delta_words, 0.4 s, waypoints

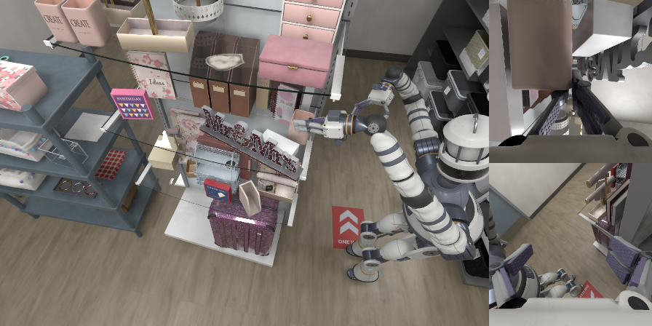R 534 840 826, -49 56 -67, -55 40 73, 120. L 187 660 635, -87 34 35, -37 0 -93, 4. Camera 1972, 0 81 58, 100 0 0

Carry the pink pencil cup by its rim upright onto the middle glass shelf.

R right 0 tipaway 0 L right 1 down 1 away 1 tipleft 1 close 4
